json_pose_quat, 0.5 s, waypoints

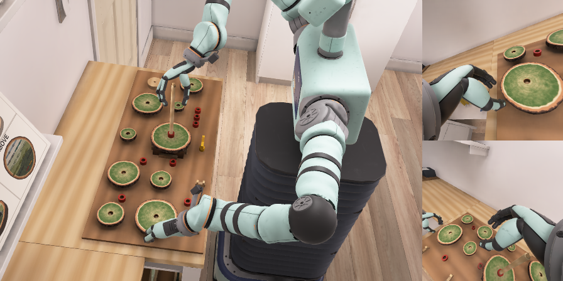R 439 118 284, -11 51 -85, 98 19 -1, 37, tips 13 14 105, 20 64 106, 5 64 105. L 428 396 55, 15 -31 -94, -90 -43 0, 38, tips 13 -14 104, 17 -65 105, 3 -65 105. Base. Camera 347 1019 1083, -2 -69 -72, -99 -8 10
{"right": {"position": [0.439, 0.118, 0.284], "rotation": [0.214, -0.613, -0.742, -0.167], "gripper": 0.037, "thumb": [0.013, 0.014, 0.105], "index": [0.020, 0.064, 0.106], "middle": [0.005, 0.064, 0.105]}, "left": {"position": [0.428, 0.396, 0.055], "rotation": [0.095, 0.831, -0.527, 0.148], "gripper": 0.038, "thumb": [0.013, -0.014, 0.104], "index": [0.017, -0.065, 0.105], "middle": [0.003, -0.065, 0.105]}, "base": [0.000, 0.000, 0.000]}

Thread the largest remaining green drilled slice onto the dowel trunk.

{"right": {"position": [0.467, 0.232, 0.121], "rotation": [0.257, -0.590, -0.739, -0.202], "gripper": 0.038}, "left": {"position": [0.429, 0.396, 0.055], "thumb": [0.013, -0.013, 0.105], "index": [0.018, -0.065, 0.105]}}
